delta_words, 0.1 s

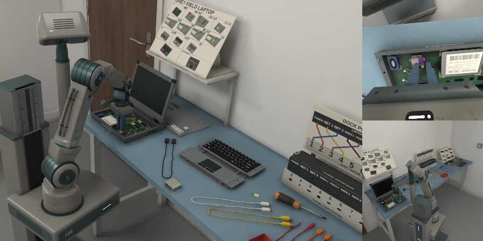R -204 982 1677, 0 100 0, -65 0 76, 14. Base. Camera 1013, 4 48 87, 100 -8 0

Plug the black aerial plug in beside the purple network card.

R up 2 open 8 B500500500
